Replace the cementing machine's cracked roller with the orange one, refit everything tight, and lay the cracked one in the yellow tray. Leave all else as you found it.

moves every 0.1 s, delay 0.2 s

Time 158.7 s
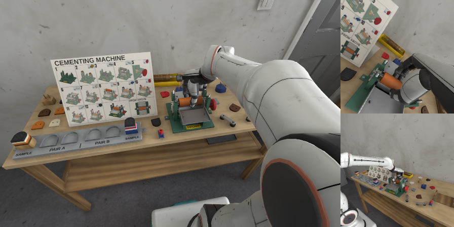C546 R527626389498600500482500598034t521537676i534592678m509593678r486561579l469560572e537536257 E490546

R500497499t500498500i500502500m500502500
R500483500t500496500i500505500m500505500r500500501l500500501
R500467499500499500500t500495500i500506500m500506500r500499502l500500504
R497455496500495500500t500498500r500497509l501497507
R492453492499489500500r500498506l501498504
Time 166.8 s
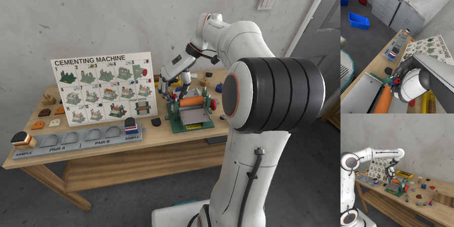C546 R510619385510600502402510482030t521543676i533594678m509595679r486561580l469559573e537540292 E490546

R497502499502500488500m500498499r500500503l500500504
R497502499503500488500m500497499l500500503
R497502498503500488500r500500503
R497502498503500489500m500497500r500500503
R496501499502500493500i500498500m500497500l501500501
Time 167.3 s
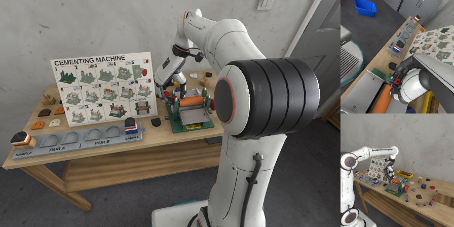C546 R510620385532594505407533483036t521539677i534597678m509596677r486558589l469556582e534540290 E490546

R496498499m500497500r500499502
R498490499499500504500r500499502
R500482498498499509500i500499500
R503475499498500512500m500501501
R505471500498500512500
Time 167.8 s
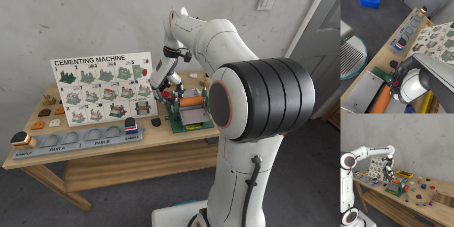C546 R508619385541591507410541484033t521539677i534595678m509593677r486558593l470556584e532539290 E490546

R508467500498501508500
R512464499499504504500
R526470499499508502500
R541478499499513503500
R552494500499516503500
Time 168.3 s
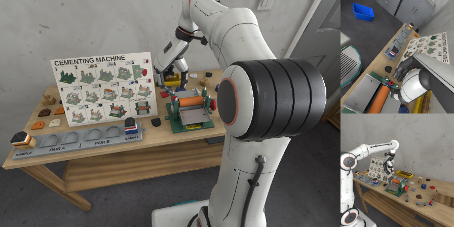C546 R510604385525597505405525484034t521539677i534594678m509594678r486557594l470556584e535539289 E490546

R554506499499516504500
R554513499500516504500
R554514499500516503500
R553513498500516503500
R553514498501516503500
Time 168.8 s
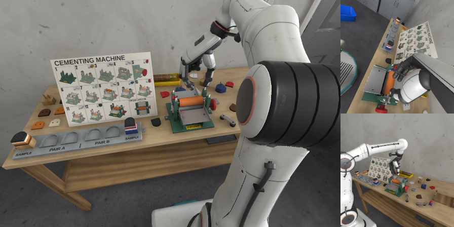C546 R535601385517598498402518511034t521539677i534594678m509594678r486557594l470556584e541538285 E490546

R554514499502516502500
R554514498502517502500
R553513498502516503500
R553513498502516503500
R554514498502516502500
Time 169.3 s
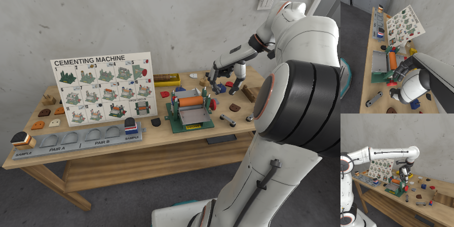C546 R564609384509599495409510541034t521539677i534594678m509594678r486557594l470556584e547539284 E490546

R552515498503516502500
R550518498503515502500
R547523498503514501500
R537531499502512500500
R527537499502509500500
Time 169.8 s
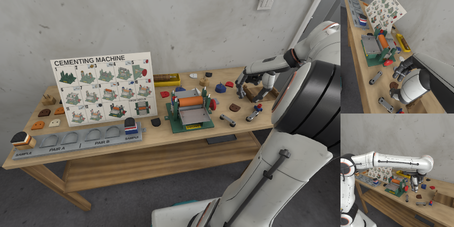C546 R592617383500600497425502566034t521539677i534594678m509594678r486557594l470556584e555541287 E490546

R515536499
R506529499501502499500
R500516500
hold
hold
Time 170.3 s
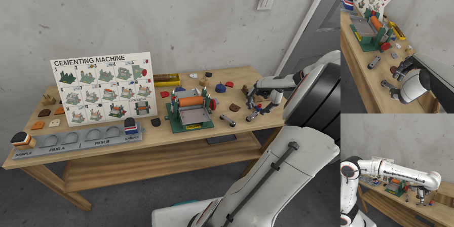C546 R605635383498600500435499576034t521539677i534594678m509594678r486557594l470556584e562543290 E490546

hold
hold
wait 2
R498499500
hold
hold
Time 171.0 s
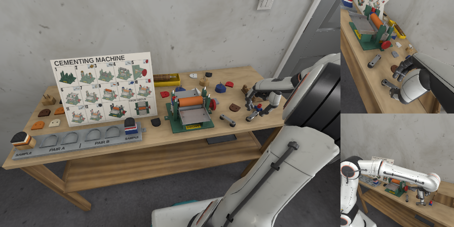C546 R605636383499600500435499576034t521539677i534594678m509594678r486557594l470556584e562543290 E490546

hold
R500509499t500498500i500502501m500503500
R500518499
R500521500i500502500
R500517500
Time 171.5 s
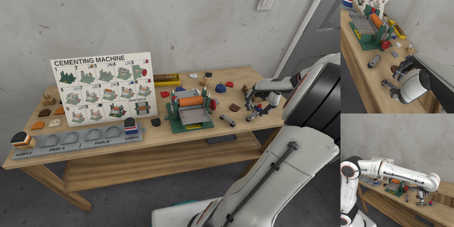C546 R605637383499600500435499576034t521539677i534595678m509594678r486557594l470556584e562543290 E490546

R499510499
R499503499
hold
hold
Rt500506500i500495500m500494500
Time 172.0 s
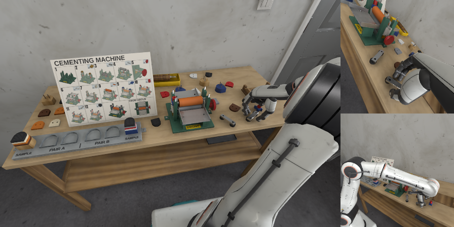C546 R604645383499600500435499576038t521537677i534596678m509597678r486557594l470556584e563544292 E490546

hold
Rt500506500i500495500m500494500
Rt500504500i500495500m500494500
Rt500504500i500495500m500494500
Rt500504500i500495500m500494500
Rt500505500i500495500m500494500
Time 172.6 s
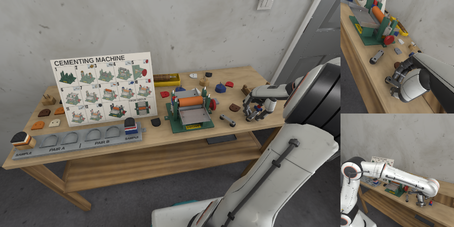C546 R604645383499600500435499576024t521544677i534590678m509589678r486557594l470556584e563544292 E490546

Rt500505500i500495500m500494500
Rt500500499i500495500m500499499
Rt500505498i500499499m500497498
Rt501511497i499497498m499495497r500500497l500500498
Rt502517496i499496498m499492497r500500496l501500496
